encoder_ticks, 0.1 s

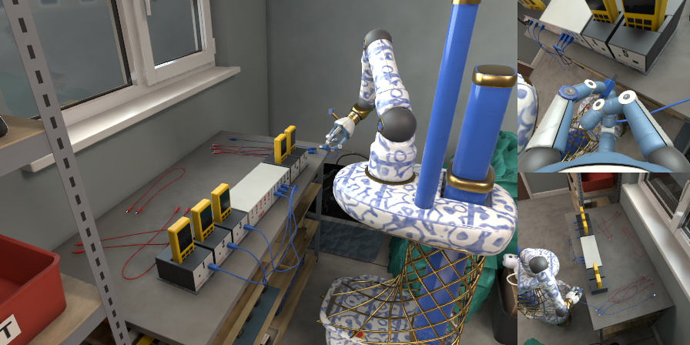R joints 60 47 -8 108 50 75 -10, 350 -233 875, 45 69 -57, 13 -68 -72, 12, tips 0 -5 143, -18 -10 95, -5 15 147. Torso joints 529. Base. Camera -62 1135 1501, 42 -78 -47, -89 -46 -4
2733,2579,1961,3275,2622,2898,1939,12,0,-5,143,-18,-10,95,-5,15,147,529,0,0,2048

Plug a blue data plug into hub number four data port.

2728,2554,1979,3401,2645,2866,1899,13,0,13,130,-18,-10,95,5,-10,136,529,0,0,2048
